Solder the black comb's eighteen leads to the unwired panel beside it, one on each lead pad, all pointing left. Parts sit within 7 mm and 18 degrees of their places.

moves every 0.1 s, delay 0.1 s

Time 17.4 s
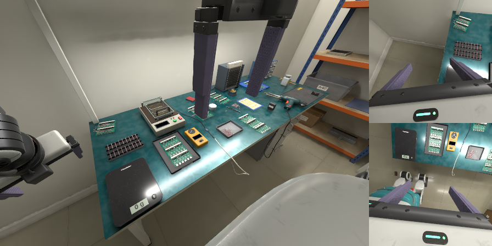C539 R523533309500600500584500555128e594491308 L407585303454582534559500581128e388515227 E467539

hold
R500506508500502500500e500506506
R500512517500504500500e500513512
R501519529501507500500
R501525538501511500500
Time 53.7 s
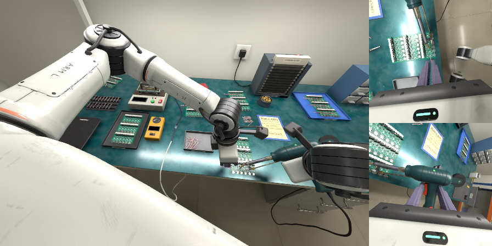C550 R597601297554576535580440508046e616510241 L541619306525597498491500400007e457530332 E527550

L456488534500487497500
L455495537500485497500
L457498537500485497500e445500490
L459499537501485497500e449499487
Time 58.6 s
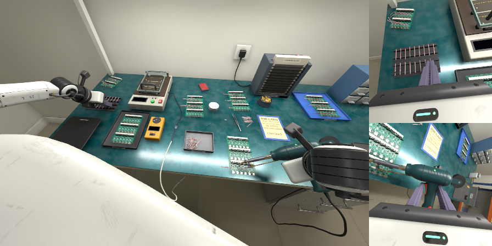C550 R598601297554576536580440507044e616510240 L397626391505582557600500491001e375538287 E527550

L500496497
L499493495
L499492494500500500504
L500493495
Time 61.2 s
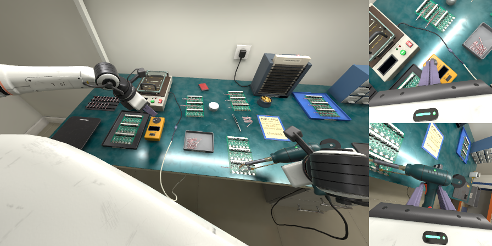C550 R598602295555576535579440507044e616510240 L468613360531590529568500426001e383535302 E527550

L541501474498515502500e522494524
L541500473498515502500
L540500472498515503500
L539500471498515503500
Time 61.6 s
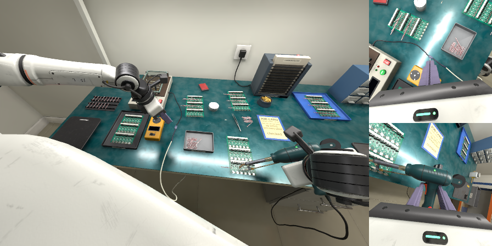C550 R598602295555576535579440507044e616510240 L486613349533593519549500413001e393532313 E527550

L539500470498515502500
L539501468498515503500e538493523
L540500467499515503500e542492522
L540500466499515503500e544495520
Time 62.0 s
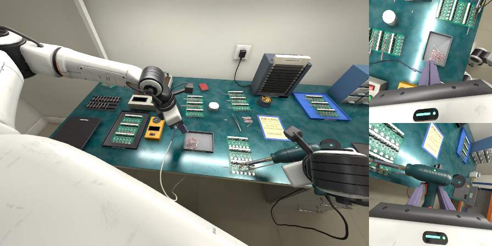C550 R598602295555576535579440507044e616510240 L504613336531595509528500404001e408529323 E527550

L540500464499515503500e547497517
L541501463499515502500e550495514
L543501462500515503500
L546503462500515503500
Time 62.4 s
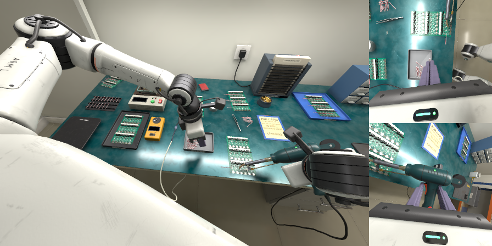C550 R598602295555576535579440507044e616511240 L522614320528596501505500400001e429528331 E527550

L547509463500513502500
L542515472500508501500
L536519481
L525519491
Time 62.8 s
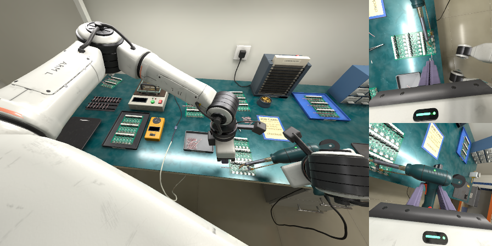C550 R598603295555576535579440507044e616511241 L541619306523597497489500401001e456530333 E527550

L515515497
L507508500
hold
hold
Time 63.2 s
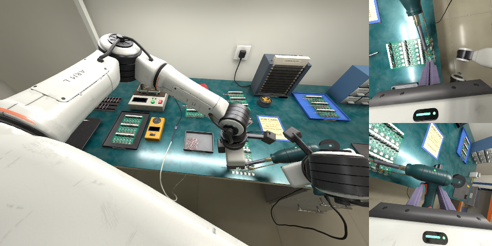C550 R598602295554576535579440507044e616511241 L547624304524597497489500401001e465535331 E527550

hold
hold
R498501501 L501504501e502500500
R497503503 L502507501e503501500
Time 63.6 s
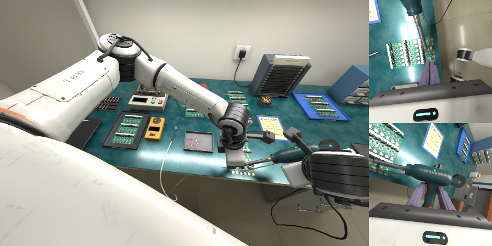C550 R598602295555576536579440507044e616511241 L547624304524597497490500401001e464535331 E527550

R498504504 L502507501
R498504504 L501506501
R498504502 L500504500
R499504500
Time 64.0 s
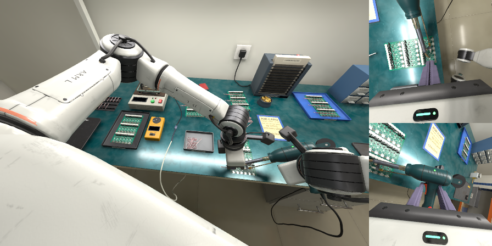C550 R597604297555576535579440507044e615512243 L548626305524597498489500401001e466535331 E527550

R500502500
hold
hold
hold
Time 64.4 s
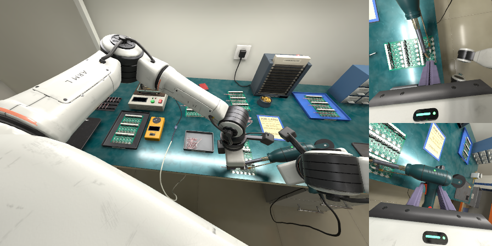C550 R597605297554576536580440507044e616512243 L548627305524597498490500401001e465535331 E527550

hold
hold
hold
hold
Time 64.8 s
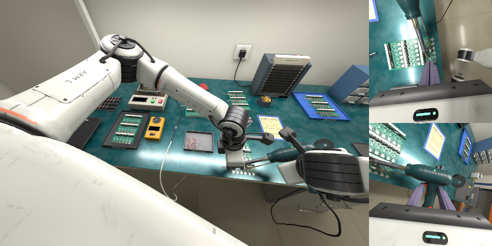C550 R597605297554576536580440507044e616512243 L548627305524597498490500401001e465535331 E527550

hold
hold
hold
hold
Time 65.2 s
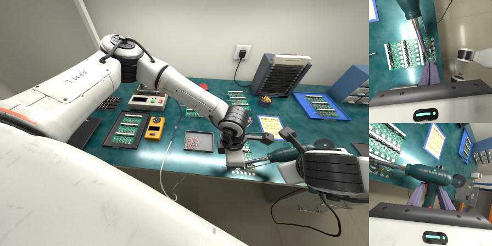C550 R597605297554576536580440507044e616512243 L548627305524597498490500401001e465535331 E527550

hold
R500500499
R503496499
R506491499e506501491
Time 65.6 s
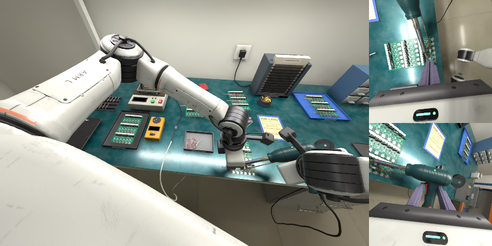C550 R597605297554576536580440507044e616512243 L548627305524597498490500401001e465535331 E527550

R511491498e510505485
R513494497e510505484
R509496498
hold
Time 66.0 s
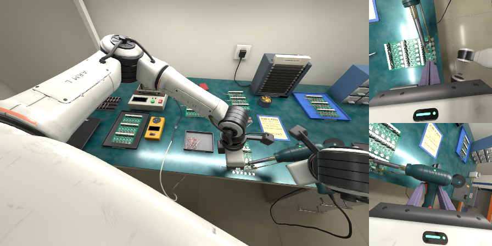C550 R601602296554576535579440508044e619514237 L548627304524597498489500401001e465535331 E527550

hold
hold
hold
hold
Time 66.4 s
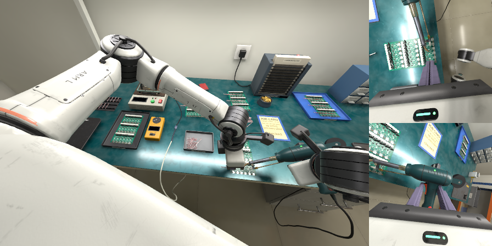C550 R602601296555576535579440507044e620513236 L548627304524597498490500401001e465536331 E527550

hold
hold
hold
hold
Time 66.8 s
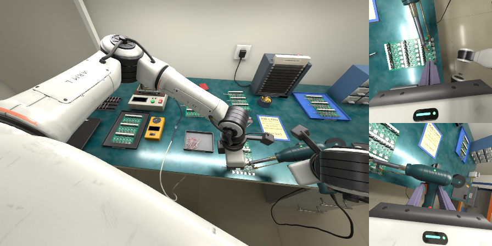C550 R602601296555576535579440507044e620514236 L548627304524597498490500401001e465536331 E527550

R500500500500500500508 L500501500500500500510
L500501500500500500507
hold
hold
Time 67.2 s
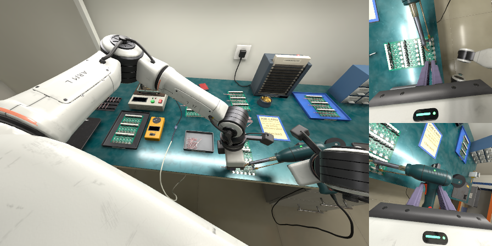C550 R602602296554576535579440508046e620514236 L548627304525597497490500401011e465536331 E527550

R500499500500500500508
hold
L500497500
L498490500
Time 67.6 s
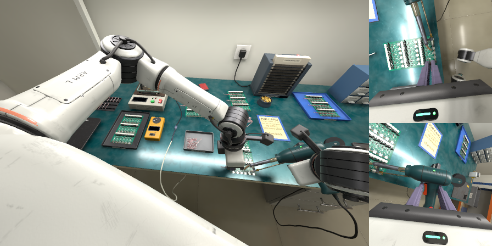C550 R602602296554576535579440508046e620514236 L548627304524597497490500401007e465536331 E527550

L493481502
R499499500 L482474506500498500500
L471473512500495499500
L461480524500490498500
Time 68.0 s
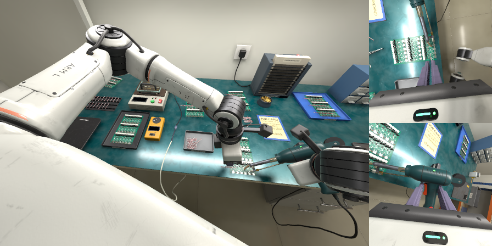C550 R601602296554576535580440508046e620514236 L542618306525597498492500400007e460531332 E527550

L453489534499487497500e439491501
L452495538499486497500
L454497538500485497500
L455500537501485498500
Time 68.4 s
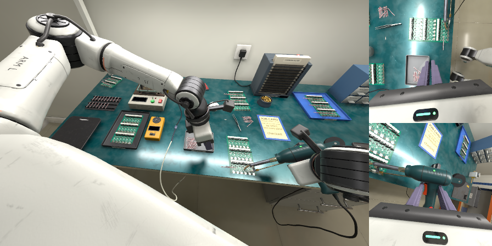C550 R602601296554576535580440508046e620513236 L523613321530595503512500401007e435527332 E527550

L457500536501485498500
L458500535501485497500e453502481
L459500534501485497500e457503479
L459500532502485498500e461505478
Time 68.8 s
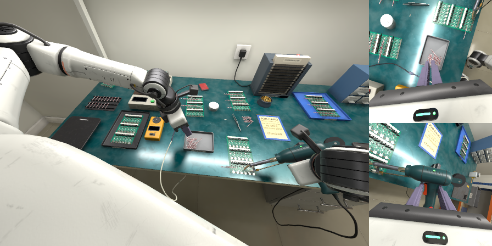C550 R602601296554576535580440508046e620513236 L503613337533594512534500406007e411529325 E527550

L458500531502485498500e463504476
L458499530502485497500
L457500529502485497500
L457500527502485498500
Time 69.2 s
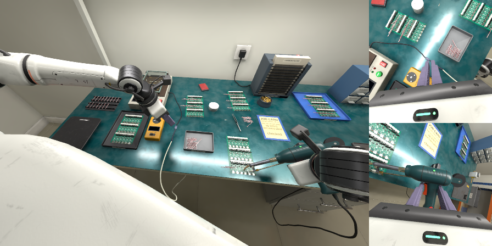C550 R601602296554576535579440508046e620514236 L485613350534592522555500416007e395532314 E527550

L456500526502485498500
L455500525502484498500
L455500525503484498500
L454499524503485498500
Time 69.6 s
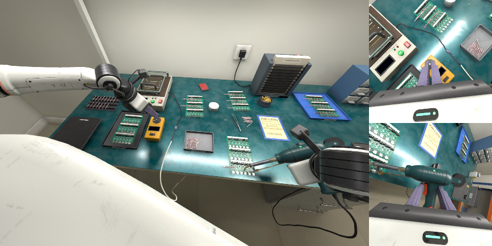C550 R602602296554576535579440508046e620514236 L465613361531590532573499432007e383535302 E527550

L452499522503485498500
L451500521503485499500
L450500521503485499500
R500499500 L448499520503485499500e491506477
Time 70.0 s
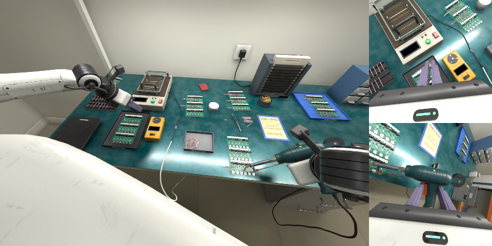C550 R602602296554576535579440508046e620514236 L444613371525587542586500450007e377536291 E527550

L446499519503485499500e491506479
L445499520504485499500e493504482
L442500520504485499500e495504485
L440502520504485500500e496505487
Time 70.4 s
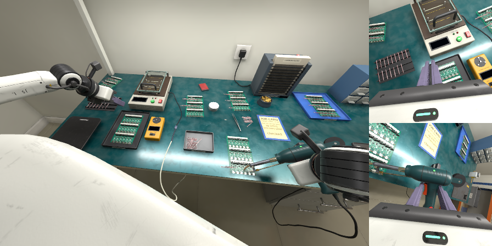C550 R602601296554576535579440508046e620513236 L419612380516584551596500471007e373538282 E527550

L441504519503486500500
L449510517503489500500
L461516513502492500500
L480519507
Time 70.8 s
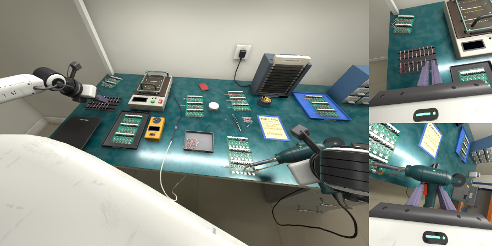C550 R602602296554576535579440508046e620514236 L395616387507582557599499489007e372539279 E527550

L494517502
L499510500
hold
hold
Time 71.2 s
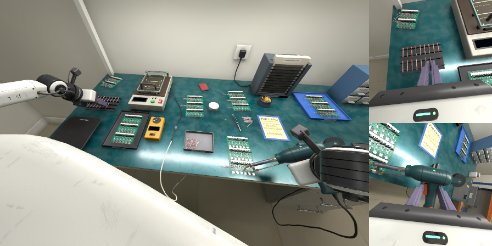C550 R602602296554576535579440508046e620514236 L392622388505582557600500491007e373539282 E527550

hold
hold
R500499500500500499504 L501504503500499500500
L502508506
L502510507500499500500
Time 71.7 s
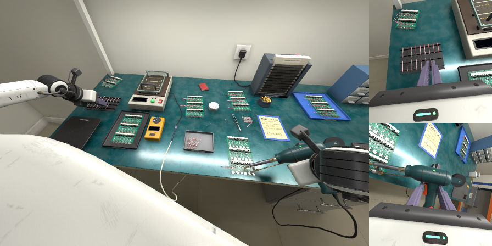C550 R602602296555576535579439508046e620514237 L392622389505582557600500492007e373539283 E527550

L500509506
R500499500501500500504 L500506504
L500502501
hold
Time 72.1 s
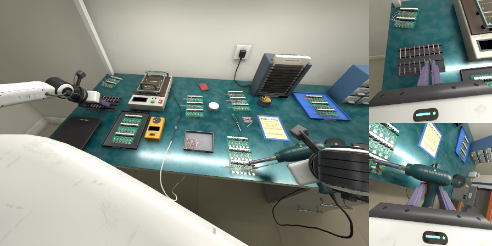C550 R602601296555576536579439507044e620514237 L393626392505582557600500492007e375538287 E527550

hold
hold
L500500500500500500497
hold
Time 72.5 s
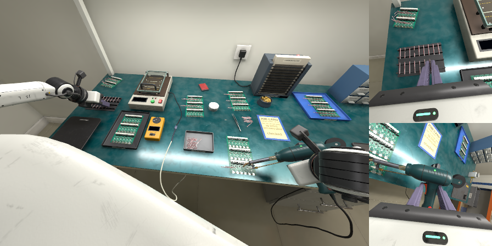C550 R602602296555576536579439507044e620514237 L393626391504582557600500492007e375538287 E527550

hold
hold
L500500500
hold
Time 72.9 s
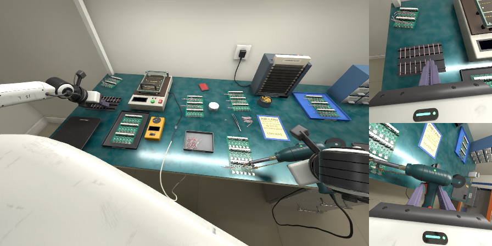C550 R602602296555576536579439507044e620514237 L393626391505582557600500492001e375538287 E527550

L500498499500500500497
L500494496
L499492494
R499499499 L499492494500500500504
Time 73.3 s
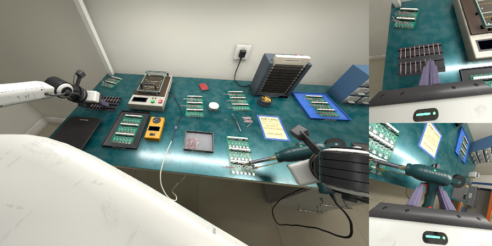C550 R602602296555576536579439507044e620514236 L393625391504582557600500492001e374538285 E527550

L499494496
hold
hold
hold
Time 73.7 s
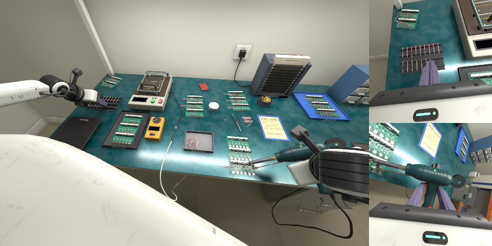C550 R601602296555576536579439507044e620514237 L393622389504582557600500492001e373538283 E527550

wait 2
L501491499
L504481498500501500500
L518478494499505500500e498504493
L535481489498510500500e498503494
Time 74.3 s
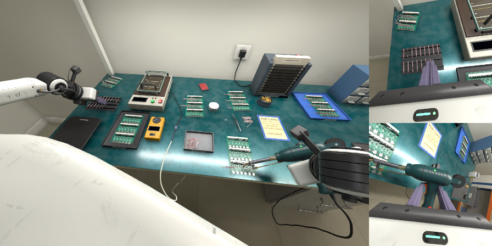C550 R601602296555576536579439507044e620514237 L393618389505582557600500492001e372538281 E527550

L549488484497513501500e500501500
L557495480497514501500e502499506
L559498480497515501500e503498509
L557500480496515501500
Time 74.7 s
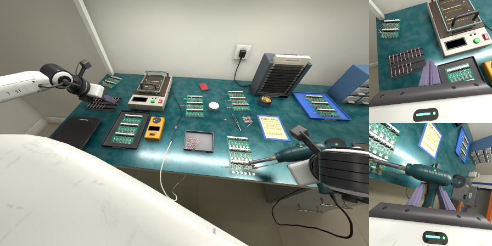C550 R601601296555576536579439507044e620514237 L413612382514584553597501474001e372539281 E527550

L555501481496515501500
L553501481496516501500
L551500480497516501500
L550501479497515501500
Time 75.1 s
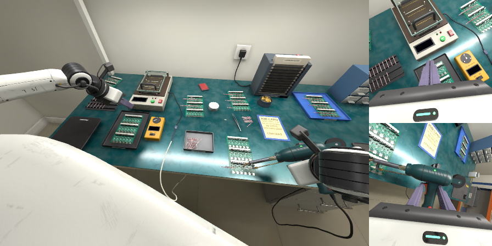C550 R601601296555576536579439507044e620514237 L438612374523587544588501452001e375537288 E527550

L548501479497515501500
L547500479497515502500
L546500477497515502500
Re500501500 L545500476497516502500e519492526
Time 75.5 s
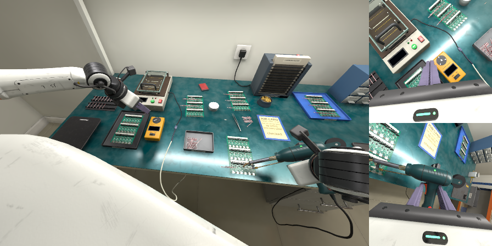C550 R601601296555576536579439507044e620514237 L459613365529589534575501434001e381535298 E527550

L544500475497516502500
L544500474498515502500
L543501472498515503500
L542501472498515503500
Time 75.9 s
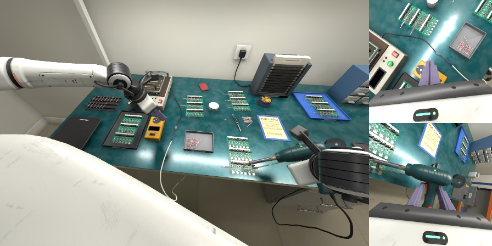C550 R601601296555576536579439507044e620514236 L479613354533592523557500418001e390532310 E527550

L543500471498515502500e534491526
L542500470498515502500
L542500468499515503500
L542500466499516503500
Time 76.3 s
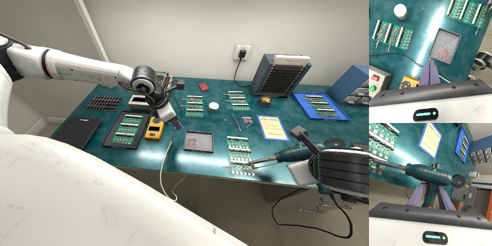C550 R601602296555576536579439507044e620514237 L498613341532594513537500407001e405529322 E527550

L542500465499516503500
R500499500 L543500464499515503500e551495516
L545500463499515503500e557493513
L546501462499515503500
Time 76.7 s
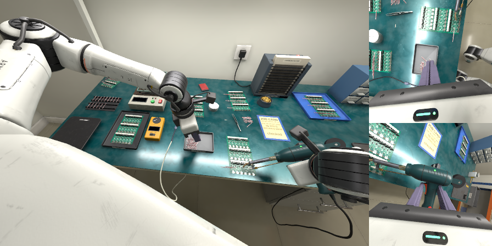C550 R601601296555576536579439507044e620514236 L517613325529596504513501401001e426527331 E527550

L548504461500514503500
L549508463500513502500
L544514471500508501500
L536519481
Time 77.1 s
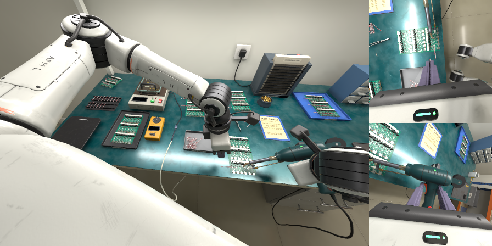C550 R601601296555576536579439507044e620514236 L538615309524597498492500400001e454528333 E527550

L525520491
L516516498e516509496
L507509501e507504498
L502502500500500499500
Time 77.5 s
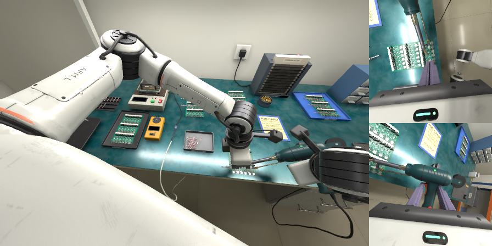C550 R601601296555576536579439507044e620514236 L550623303523597498489500401001e468533330 E527550

L500500500
hold
hold
hold
R499501500 L501503501
